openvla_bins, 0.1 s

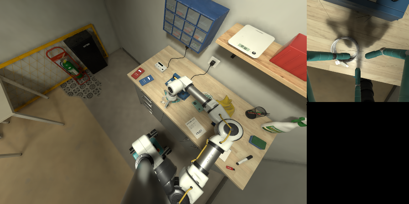R 140 11 919, 1 36 93, 46 82 -33, 43, tips 0 -28 168, 24 14 168, -24 14 168. Base. Camera 1778, 0 -38 -93

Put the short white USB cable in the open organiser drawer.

128 130 131 127 126 127 63 128 128 128 128 128 128 128 128 128 128 128 128
